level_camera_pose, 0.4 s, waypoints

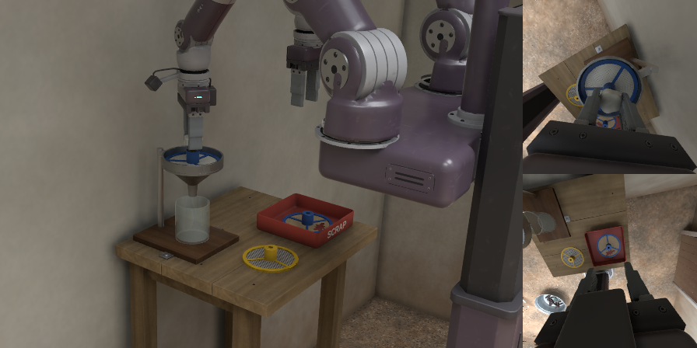R 114 441 1653, -1 100 0, 57 0 82, 52. L -126 505 1514, 0 100 1, -29 -1 96, 36. Base. Camera 746, 1 36 93, 100 -4 0
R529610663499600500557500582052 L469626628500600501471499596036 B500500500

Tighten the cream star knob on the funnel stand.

L469626628500600501473499596075
